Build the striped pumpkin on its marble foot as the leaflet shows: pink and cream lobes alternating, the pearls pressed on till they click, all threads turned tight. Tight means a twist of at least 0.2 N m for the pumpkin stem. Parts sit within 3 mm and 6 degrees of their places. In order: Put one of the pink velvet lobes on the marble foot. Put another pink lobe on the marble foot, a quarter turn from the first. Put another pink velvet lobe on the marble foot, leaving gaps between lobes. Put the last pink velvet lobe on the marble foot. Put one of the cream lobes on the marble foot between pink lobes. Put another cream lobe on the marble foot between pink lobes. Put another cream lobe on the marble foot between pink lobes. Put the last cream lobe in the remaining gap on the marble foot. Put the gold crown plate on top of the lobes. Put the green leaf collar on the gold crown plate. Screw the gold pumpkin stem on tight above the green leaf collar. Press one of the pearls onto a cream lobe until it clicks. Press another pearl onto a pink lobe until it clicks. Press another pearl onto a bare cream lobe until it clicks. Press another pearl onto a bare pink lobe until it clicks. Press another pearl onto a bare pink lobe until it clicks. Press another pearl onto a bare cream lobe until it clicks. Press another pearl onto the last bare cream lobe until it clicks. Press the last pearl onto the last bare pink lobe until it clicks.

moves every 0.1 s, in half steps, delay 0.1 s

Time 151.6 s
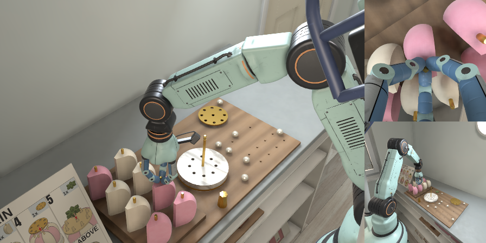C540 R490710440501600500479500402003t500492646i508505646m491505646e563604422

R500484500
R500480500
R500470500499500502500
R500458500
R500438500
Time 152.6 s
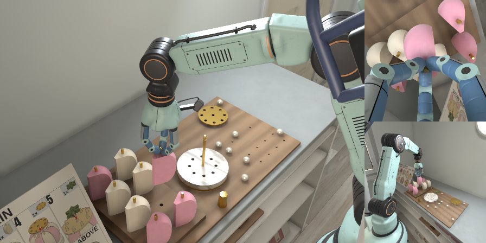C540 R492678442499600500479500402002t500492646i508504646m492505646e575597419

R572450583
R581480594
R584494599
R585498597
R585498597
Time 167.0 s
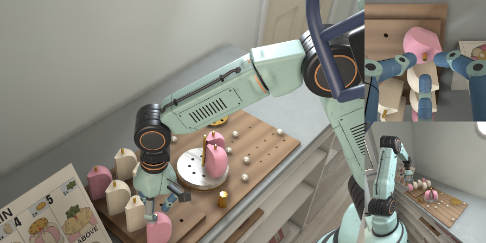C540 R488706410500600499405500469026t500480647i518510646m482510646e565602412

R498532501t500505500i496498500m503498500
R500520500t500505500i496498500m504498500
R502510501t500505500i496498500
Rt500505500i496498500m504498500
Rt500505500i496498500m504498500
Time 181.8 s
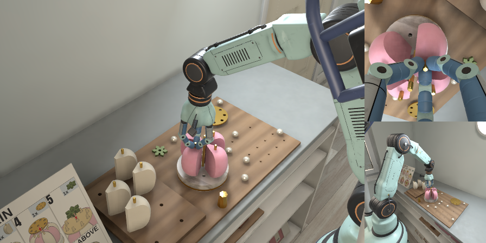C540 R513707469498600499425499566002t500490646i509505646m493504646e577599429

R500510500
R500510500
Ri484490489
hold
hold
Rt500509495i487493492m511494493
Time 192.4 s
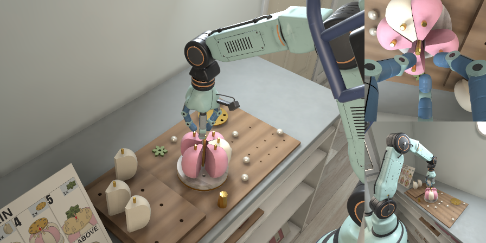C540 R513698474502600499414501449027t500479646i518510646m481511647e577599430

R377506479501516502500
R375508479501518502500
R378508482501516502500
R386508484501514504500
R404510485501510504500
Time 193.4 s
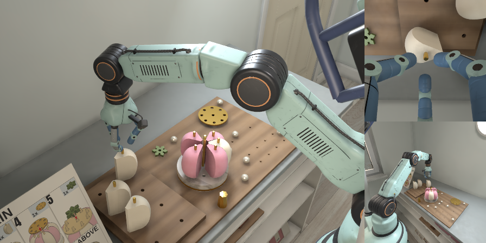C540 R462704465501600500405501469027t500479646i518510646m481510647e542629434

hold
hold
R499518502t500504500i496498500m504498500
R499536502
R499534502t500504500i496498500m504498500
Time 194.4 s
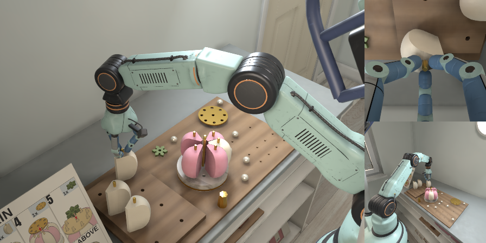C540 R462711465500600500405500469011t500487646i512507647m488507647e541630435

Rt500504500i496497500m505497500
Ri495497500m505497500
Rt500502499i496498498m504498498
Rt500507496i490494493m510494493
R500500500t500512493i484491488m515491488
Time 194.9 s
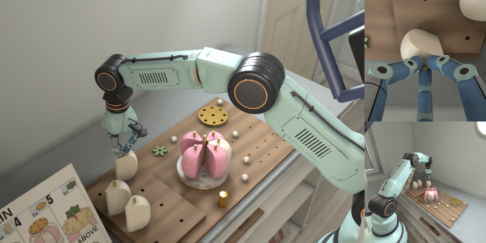C540 R462711465500600500405500469005t500489647i509505648m492505648e541630435

R500496500t500513493i484491489m516491489
R500490500
R500486500
R500484500
R500482500
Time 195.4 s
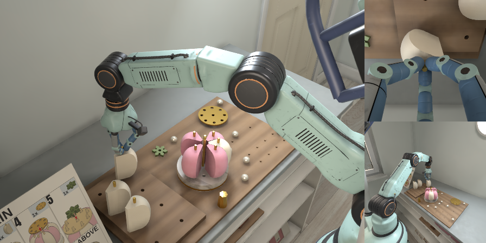C540 R462708465500600500405500469002t500490646i508504646m493504646e541630435

R500478500
R500476500
R500474500
R500474500
R505470505
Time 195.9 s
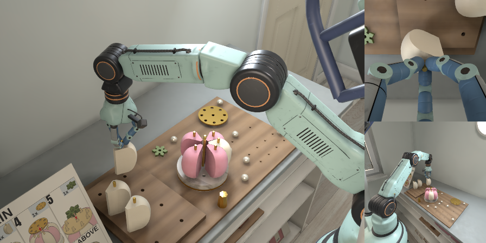C540 R462702465500600500405500469002t500490646i508504646m493504646e542628434

R517470513
R539480532500492500500
R558494552500484500500
R576502568500472500500
R590504578500460500500
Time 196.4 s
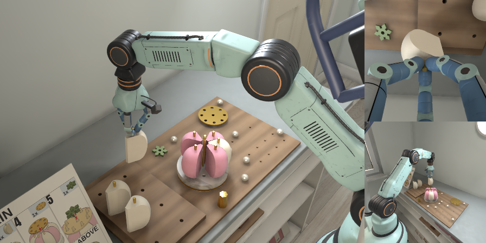C540 R471698474500600500408500461002t500490646i508504646m493504646e548623436

R597504584500450500500
R597504584500446500500
R598504586500446500500
R597506584501448498500t500512493i486490490m514491490
R602506581502454499500
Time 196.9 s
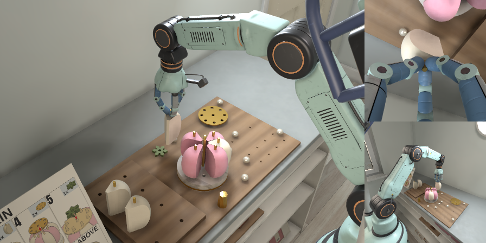C540 R497699497499600499436499423002t500490646i508504646m493504646e562614444

R598508564502464499500
R579512502501480498500
R553516440
R527512414
R509510419
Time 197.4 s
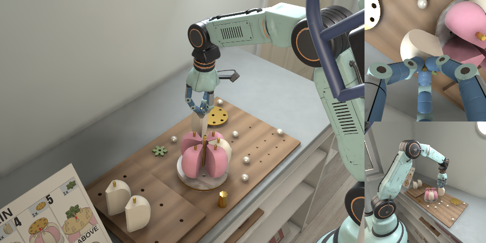C540 R518702499500600500454500411002t500490646i508504646m493504646e573607443

R503510440500500500500
R500508463
R501502482
R500500494
hold
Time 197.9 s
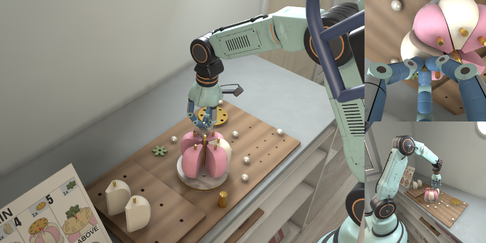C540 R519704487500600500455500411002t500490646i508504646m493504646e576602435

hold
R500500500
R501502496
R500504492502498499500
R501504490503496497500
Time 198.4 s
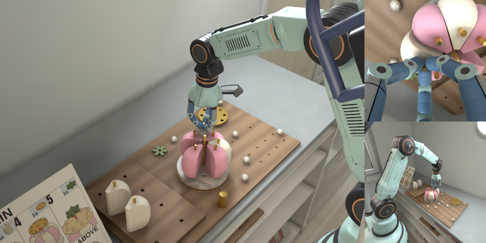C540 R519704487500600500455500411002t500490646i508504646m493504646e576602435

R501506490502496499500
R500506494
R501504498
R500504500
R500506500
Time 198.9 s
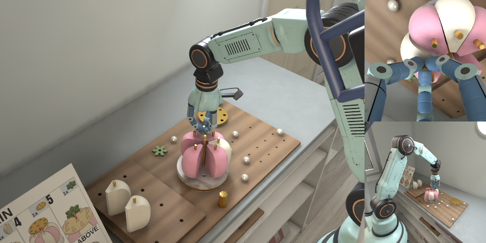C540 R519706485501600502457502410002t500490646i508504646m493504646e576601434

R500508500
R500510500
R500510500
R500510500
hold
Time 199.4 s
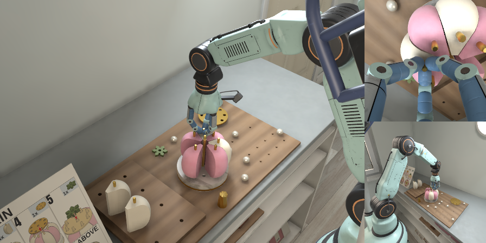C540 R519708485501600502457502410002t500490646i508504646m493504646e576602435

hold
Rt500510495i489493493m510494494
R500500500t500503498i496497498m504498498
R500498500t500499500i501500500m499500500
R500494500t500497500i503501500m497501500
R500482500t500495500i504502500m496502500
R499468498t500489500i510506500m490506500
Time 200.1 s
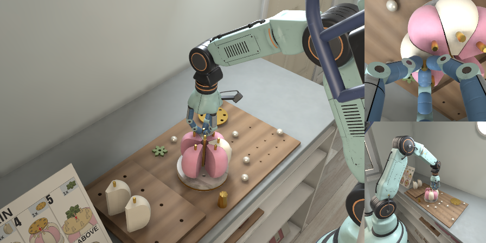C540 R519708485501600502457502410007t500487646i510505646m490505646e576602435

R490458485500498500500t500492500i508506500
R476456468500496500500i506504500m494504500
R456472442500494500500
R442490419500492500500
R433500408498490499500
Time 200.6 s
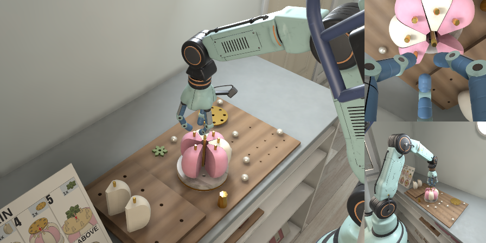C540 R512699476501600502460502409026t500478646i518510646m482510646e577599430

R430504403498490499500
R430506403498488501500
R430506403498486501500
R430506403498488501500
R429506405498488501500
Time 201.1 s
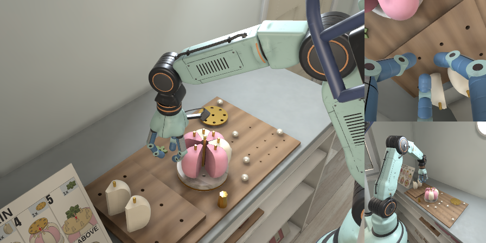C540 R493699449501600502470502405026t500478646i518510646m482510646e569601424

R431506407498488501500
R438508411498490501500
R448508427498494501500
R458508442498496501500
R473514463
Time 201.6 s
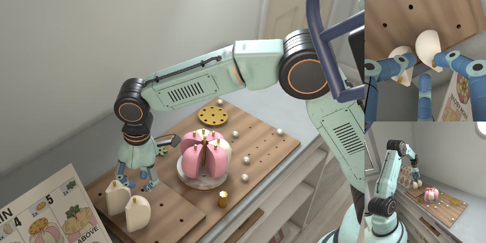C540 R477701426501600501478501402026t500478646i518510646m482510646e558607417

R487520482498498501500
R495514495
R500506500
hold
hold
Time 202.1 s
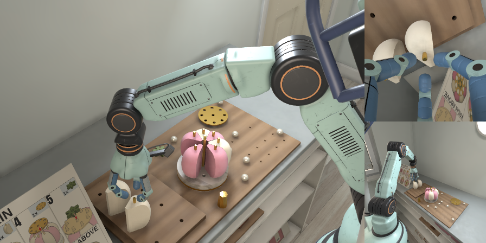C540 R474704422500600500479500402026t500478646i518510646m482510646e555609416

R499516502t500504500i496498500m504498500
R499532502
R500532500
R500520500t500504500i496498500m504498500
R500510500i496498500m504498500
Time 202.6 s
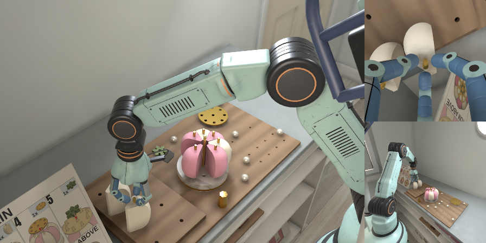C540 R474710422500600500479500402018t500483646i515508646m486508646e553611416

Rt500504500i496498500m504498500
Rt500504500i496498500m504498500
Rt500504500i496498500m504498500
Rt500504500i496498500m504498500
Rt500504501i496497500m504498500
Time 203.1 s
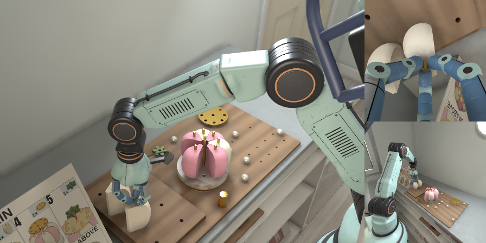C540 R474711422500600500479500402007t500488646i510506647m491505647e553611416

Rt500499500i499499499m501499499
R500500500t500504497i493496495m507496495
R500498500t500509494i487492491m513492491
R500494500t500513493i483491489m516491489
R500490500i485492490m515492490
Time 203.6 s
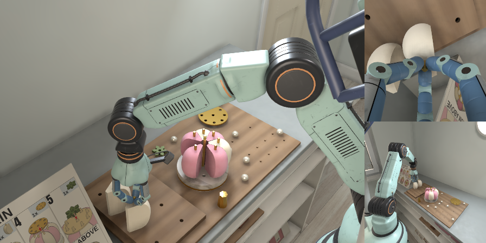C540 R474710422500600500479500402003t500489646i508504646m492504646e553611416

R500486500
R500484500t500511494
R500480500
R500470500
R500458500
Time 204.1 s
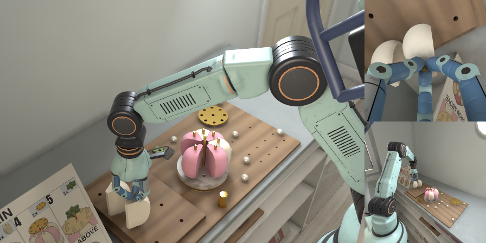C540 R474706422500600500479500402003t500490646i508505646m493504646e554610416

R500440500
R500420500500502500500
R500400500500512500500
R505390504500524500500
R519396514501548498500
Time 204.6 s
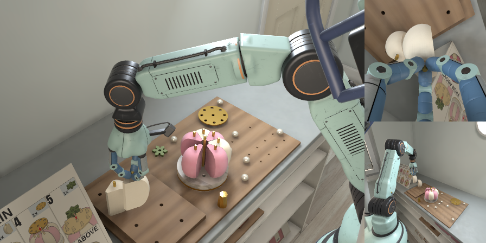C540 R474685423499600500473500404003t500490646i508505646m493504646e559606415

R532412526501572498500
R544440535501582498500
R552462542500584500500
R554482543500584500500
R554492543501586498500
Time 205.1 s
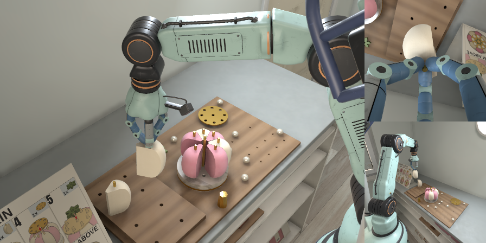C540 R487667432499600500413499450003t500490646i508505646m493504646e572598417

R554496543499584498500
R554498545500584500500
R556498545501584498500
R556498543501582498500i486491491m514491491
R558498546501584498500
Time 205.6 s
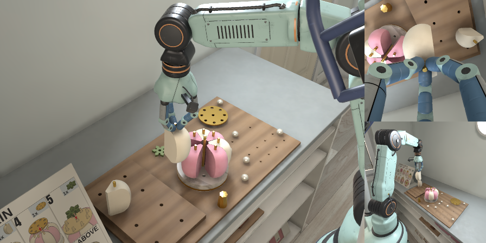C540 R502666445500600500404500527003t500490646i508504646m493504646e584594417

R561498549500584500500
R569504555500582500500
R574518561501578498500
R555556549501552498500
R530596534501524498500
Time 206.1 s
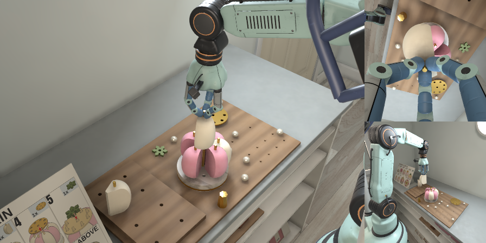C540 R518669458499600500441500581003t500490646i508504646m492504646e593591417

R510614522
R502612515502502501500
R499596510502500501500
R500578506
R499556504
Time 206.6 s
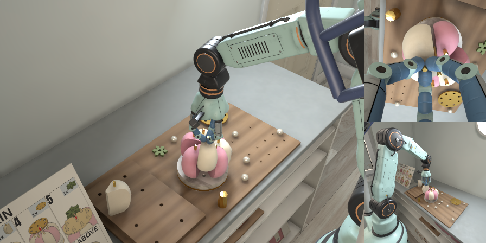C540 R520697463500600500446500584003t500490646i508504646m492504646e586594422

R499536504
R501518502
hold
hold
Rt500512493
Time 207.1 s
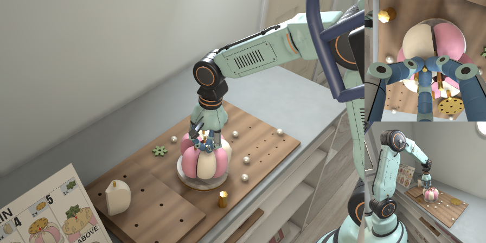C540 R520704464500600500446500584003t500490646i508504646m492504646e583596424

R500500500
R499502504500502500500
R500504508498502501500
R499504512498502501500
R499502512
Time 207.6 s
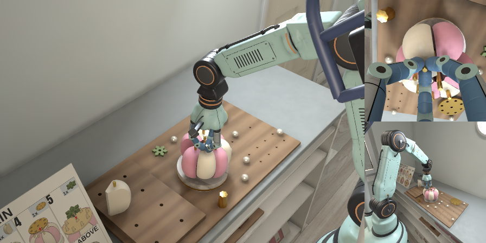C540 R520705465499600499446500584002t500490645i508504646m492504646e582596425

R498504506498502499500
R500506500
R500506500
R500504500
R500506500
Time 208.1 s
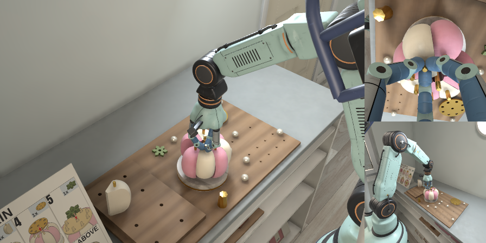C540 R520706466500600498447501585002t500490645i508504646m492504646e581597426

R500508500
R500510500
R500510500
R500508500
hold
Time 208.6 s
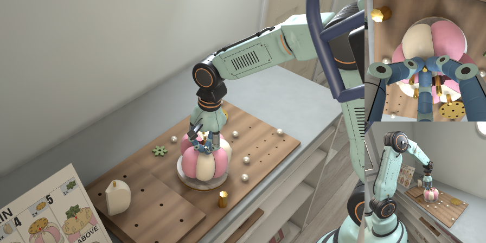C540 R520708466500600498447501585002t500490645i508504646m492504646e580597427

hold
R500498500t500510495i489493494m511493494
Rt500504498i496497498m504497498
R500496500t500499500i501500500m499500500
R500494500t500497500i502501500m498501500
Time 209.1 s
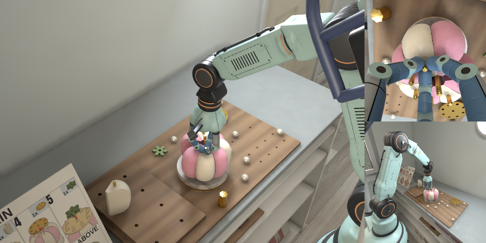C540 R520708466500600498447501585004t500489646i509505646m492504646e580597427

R500480500t500495499i504502499m496502499
R495468496500504500500t500490500i509506500m490506500
R471470483500518500500
R444482471500536500500t500495501i506504501m493504501
R424492461501556498500
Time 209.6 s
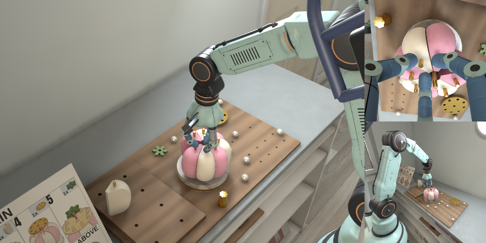C540 R516702464499600499456501590024t500479646i517510646m483510646e581596425

R415496457501568498500
R417500457500576500500
R422500461500578500500
R426500462500578500500
R426500462500578500500
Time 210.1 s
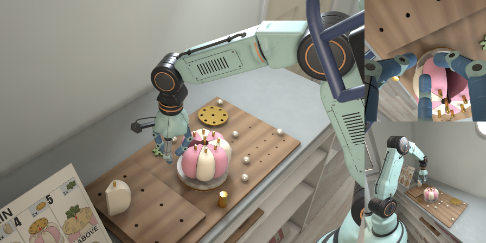C540 R494701452500600499521500598026t500479646i518510647m482510646e569602425

R426500462500578500500
R424500461500578500500
R420500458500578500500
R417500457502574501500
R422502461501562502500
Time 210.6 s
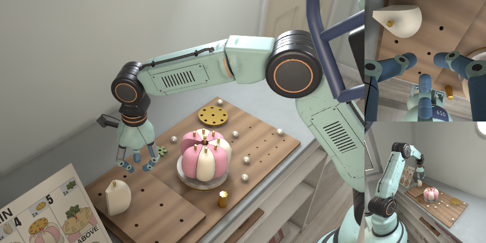C540 R470701440501600500584499554026t500479646i518510647m482510646e551613422

R433504466499546502500
R457512477499530502500
R480520490500514500500
R493514496
hold
